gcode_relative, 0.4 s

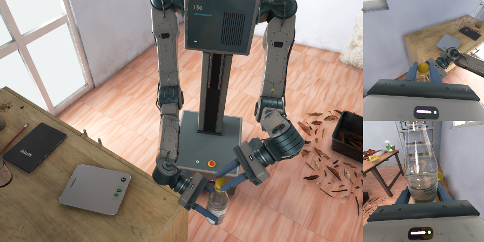R 809 85 87, 33 91 -26, 94 -34 0, 62. L 805 82 247, 39 -72 -57, -88 -47 0, 31. Camera 1256 47 982, -66 -12 -74, -18 98 0

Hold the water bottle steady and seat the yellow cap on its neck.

T1 G91 G1 X0.0 Y0.0 Z0.0 A0.0 B0.0 C0.0 S60.1
T2 G91 G1 X-0.1 Y-0.1 Z1.0 A0.0 B0.0 C0.0 S28.2
